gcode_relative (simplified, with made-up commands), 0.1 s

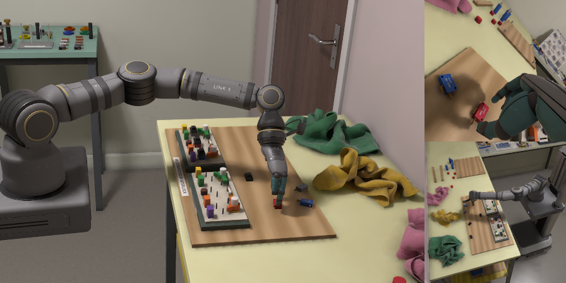R 589 -121 38, 0 0 -100, -19 -98 0, 23, tips 13 15 104, 13 64 105, 5 36 63. Base. Camera 169 -1134 676, 23 88 -43, 97 -23 4

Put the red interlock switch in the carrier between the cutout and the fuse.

G91 G1 X0.0 Y0.0 Z-3.0 A0.0 B0.0 C0.0 S23.0
